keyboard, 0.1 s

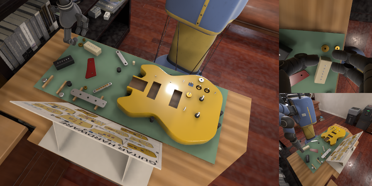R -244 646 698, 5 99 12, 36 -14 92, 25, tips 0 -25 159, 15 22 160, -15 23 160. Base. Camera 716, 6 85 52, 100 -8 0

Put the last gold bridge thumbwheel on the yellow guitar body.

> a1 f9 x1
